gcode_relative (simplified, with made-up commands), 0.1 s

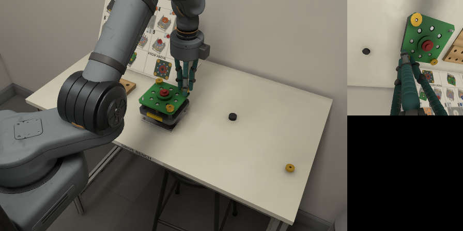R 604 -81 110, 0 0 -100, -83 56 0, 24. Base. Camera -147 -461 781, 63 36 -69, 49 -87 0

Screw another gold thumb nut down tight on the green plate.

G91 G1 X0.0 Y0.0 Z0.0 A0.2 B-0.2 C-12.5 S18.1
